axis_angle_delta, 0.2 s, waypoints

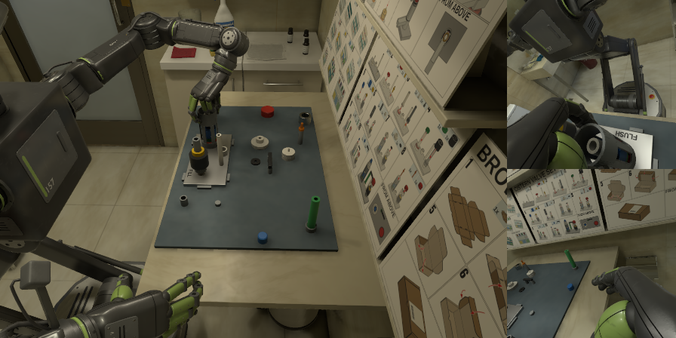R 402 -279 180, -1 82 -57, 100 1 -1, 96, tips 15 -12 123, 21 106 124, 4 106 125, -13 107 122, -28 104 102. L 401 288 134, 0 0 -100, 75 67 0, 51, tips 15 -12 124, 24 -77 125, 6 -78 125, -10 -42 56, -22 -42 51. Base. Camera 563 -556 674, -2 74 -67, 100 2 0

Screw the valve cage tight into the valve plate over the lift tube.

right position: 0.0 -0.1 0.0; rotation: -0.93 -0.07 0.36 0.3; thumb: 0.0 0.0 0.0
left position: 0.1 0.0 0.0; rotation: 0.00 -0.01 -1.00 3.8; gripper: 5.2; thumb: 0.0 0.2 0.0; index: 0.0 -0.2 0.0; middle: 0.0 -0.2 0.0; ring: 0.0 0.0 0.0; little: 0.1 0.1 0.1
base: 0.0 0.1 0.0
